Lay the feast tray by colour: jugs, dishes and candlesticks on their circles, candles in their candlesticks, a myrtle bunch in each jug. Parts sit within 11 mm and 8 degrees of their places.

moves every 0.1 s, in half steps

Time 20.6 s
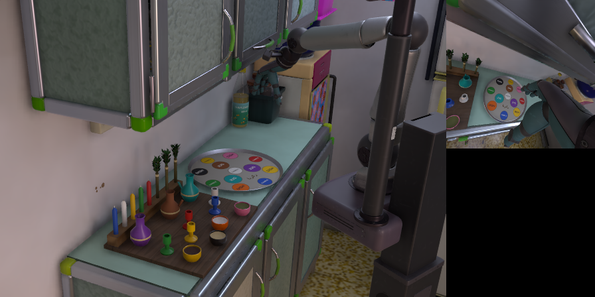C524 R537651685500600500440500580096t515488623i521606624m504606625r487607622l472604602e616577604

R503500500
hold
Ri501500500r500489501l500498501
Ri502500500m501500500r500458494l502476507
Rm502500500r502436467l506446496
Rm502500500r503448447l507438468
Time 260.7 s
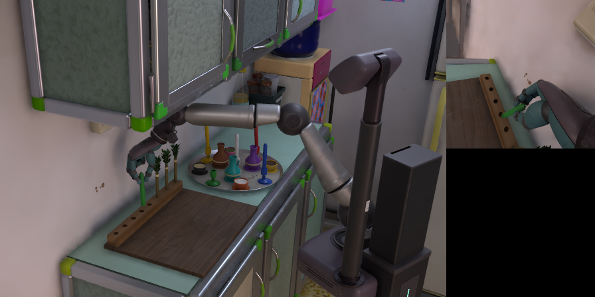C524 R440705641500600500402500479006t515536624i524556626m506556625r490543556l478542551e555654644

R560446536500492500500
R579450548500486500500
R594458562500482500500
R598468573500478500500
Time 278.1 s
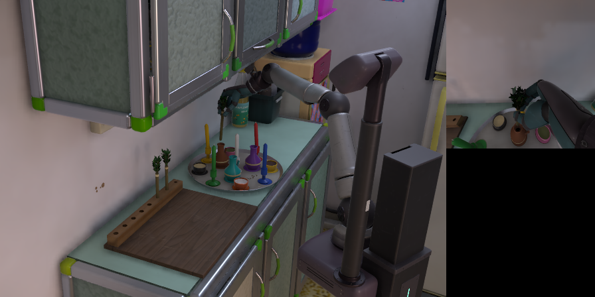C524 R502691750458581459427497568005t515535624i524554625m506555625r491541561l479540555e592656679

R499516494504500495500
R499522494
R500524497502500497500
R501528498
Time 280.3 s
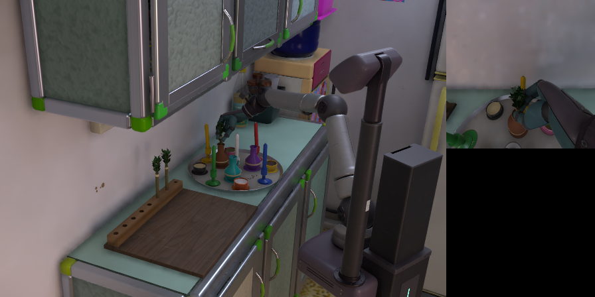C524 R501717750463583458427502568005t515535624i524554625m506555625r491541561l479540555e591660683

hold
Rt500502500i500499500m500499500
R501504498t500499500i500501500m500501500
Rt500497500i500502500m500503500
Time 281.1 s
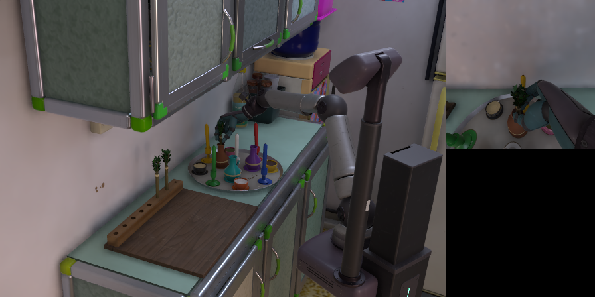C524 R501718751463583458427502568011t515532624i524559626m506559625r491541562l479540556e591660683

Rl500499503
Rr499500502
Rt500499500i500502500m501502500l500500502
Rt500491500i500510500m501510500r500500502
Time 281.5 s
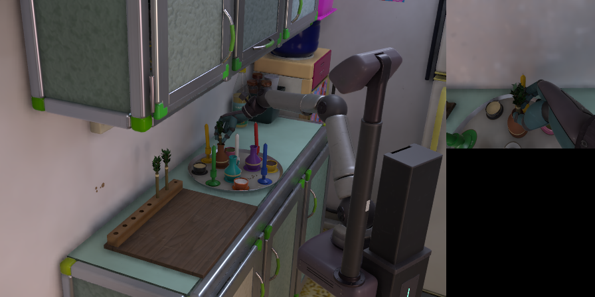C524 R501718751463583458427502568014t515532624i524561625m506561625r490541564l478539559e591660683

R501494498r500500502
Rt500492500
Rr500499501
hold
hold
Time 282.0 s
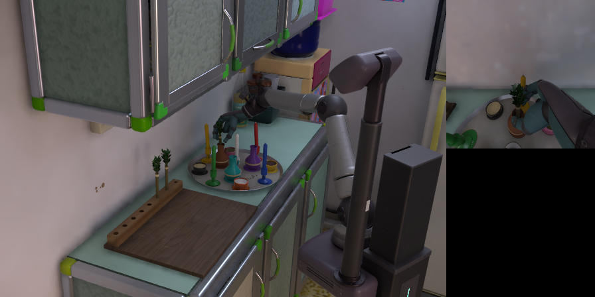C524 R501717750463583458427502568032t515523624i524570626m507570625r490540566l478539559e591660683

hold
R504496501
R511490509
R519484517
R533472533
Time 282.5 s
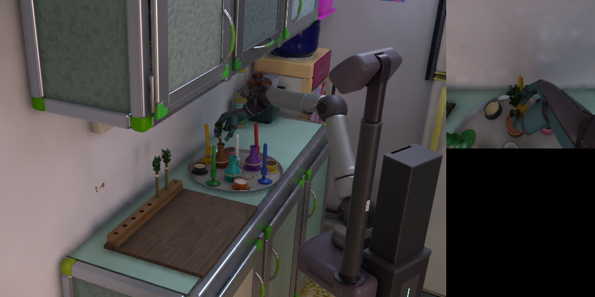C524 R502716752463583458427502568032t515523624i524570626m507570625r490540566l478539559e592661684

R541460542
R537442544
R524428534
R505416514
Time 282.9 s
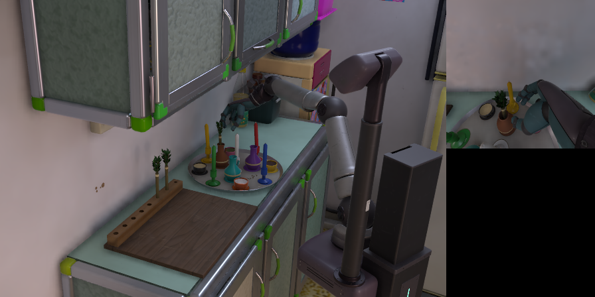C524 R508706759463583458427502568032t515523624i524570626m507570625r490540566l478539559e592663686

R486410495499498502500t500501500i500499500
R469416468t501505500i500497500m499498500r500500499l501500499
R456432449499496502500t500501500i500499500m499500500r500500501l500500501
R444456422500494503500t500504499i500498499m500498499r500500499l501500500
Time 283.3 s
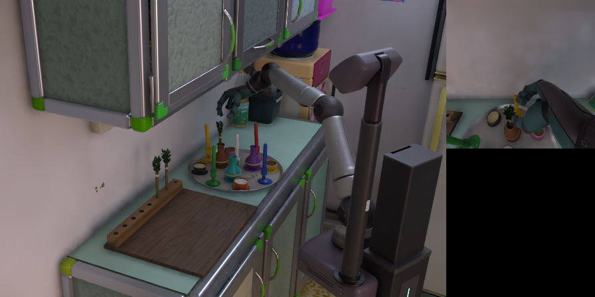C524 R503693754463582457426502567028t515526624i524568626m506569625r490540566l479539559e589662685

R434476402500492503500t500499500i500499500m500499500r500500501l500500501
R429496388500492503500
R429512382500492503500t500499501
R432526382500492503500
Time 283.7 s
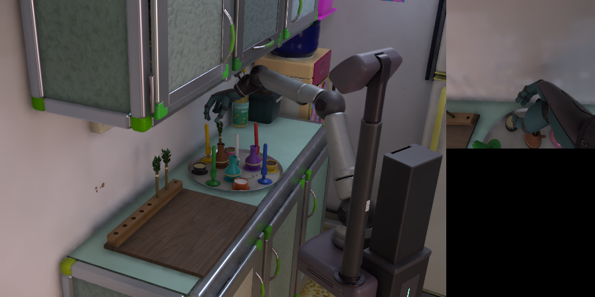C524 R491693736464582455423500563027t515526624i524567626m506568625r490540566l479539560e588655676

R432534382500492503500
R433536381500492503500
R434538382502492504500
R434538382502492504500
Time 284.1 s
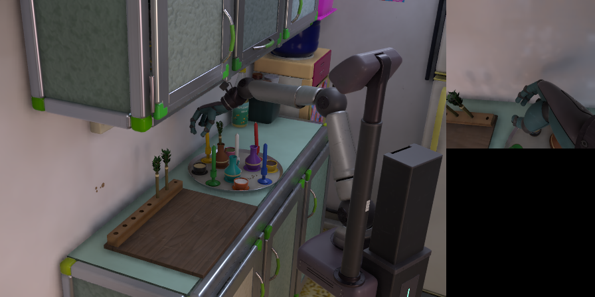C524 R480698719464581454420499560027t515526625i524567626m506568625r490540566l479539560e587649668

R435540385500492503500
R435538385500492503500
R438538390500492503500
R445532400500494503500
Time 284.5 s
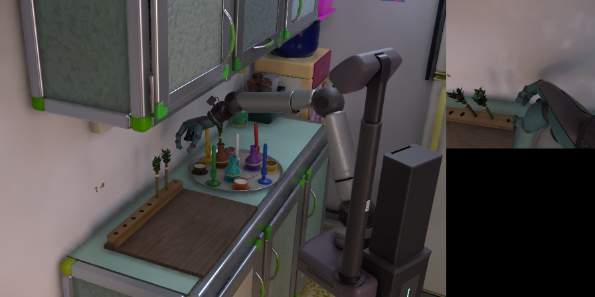C524 R467706698465581453417497556027t515526625i524567626m506568625r490540566l479539560e584648664

R453528416
R466520436
R477514455
R488508473
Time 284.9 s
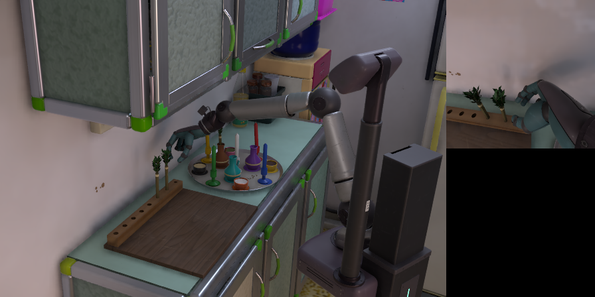C524 R461709687466581452417497555027t515526625i524567626m506568625r490540566l479539560e581647661

R494504485
hold
hold
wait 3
R502500497499498502500
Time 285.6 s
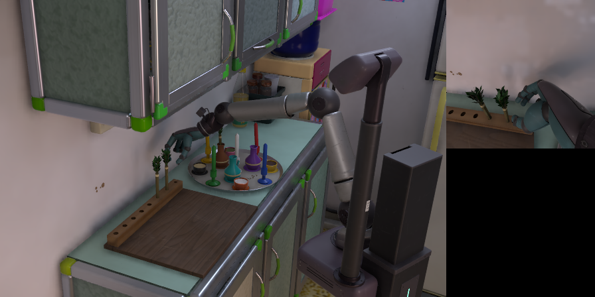C524 R460710686465581452417497555027t515526625i524567626m506568625r490540566l479539560e580647660

R499504492
R493510482
R485516473
R483520467
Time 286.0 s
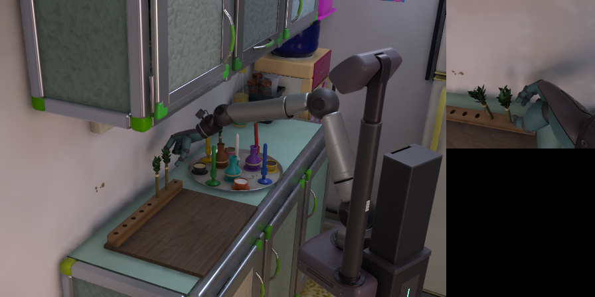C524 R459712683465580452416497554027t515526625i524567626m506568625r490540566l479539560e579648661

R482518468
R486516472t500506500i500495500m500496500
R489510479
R495508486t500506500i500494500m500496500
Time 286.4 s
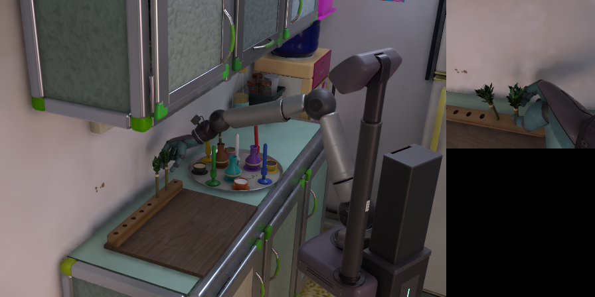C524 R456715679465580452416497554020t515530625i524564626m506566625r490540566l479539560e577648660

Rt500505500i500494500m500496500
Rt500505500i500494500m500496500
Rt500505500i500494500m500496501
Rt500505499i500494499m500495500
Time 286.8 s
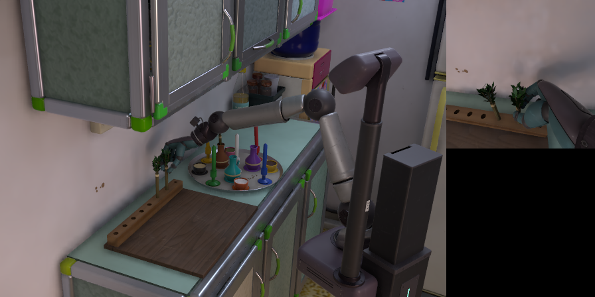C524 R455715678465580452416497554009t515535625i524557626m506561625r490540566l479539560e576648660

Rt500506500i500494500m500495500
Rt500501500i500499500m500494500
Rm500495500
Rt500504499i499498499m500499500
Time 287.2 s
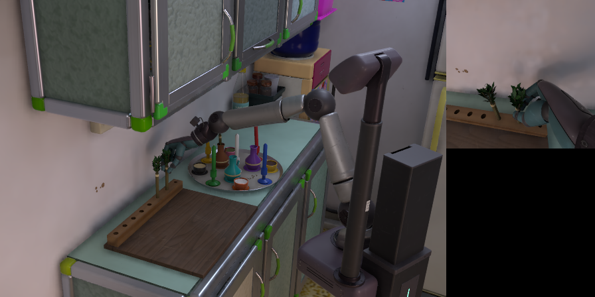C524 R455715678465580452416497554006t515535626i524555626m506556626r490540566l479539560e576648660

Rt500510497i499494498m500498498r500500499l500500499
Rr500500497l500500497
hold
Ri499495499r500500497
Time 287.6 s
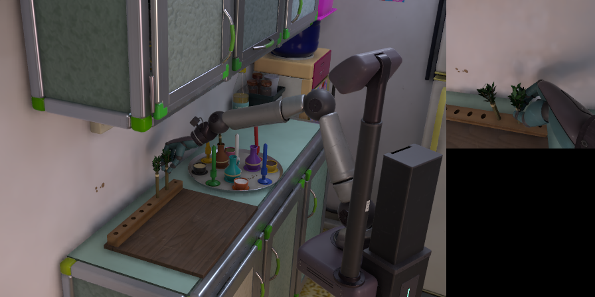C524 R455715678466580452416497554004t516536625i524554626m506556625r490540564l478539557e576648660

Rt500509498r500501498l501501498
hold
hold
Rr500501498
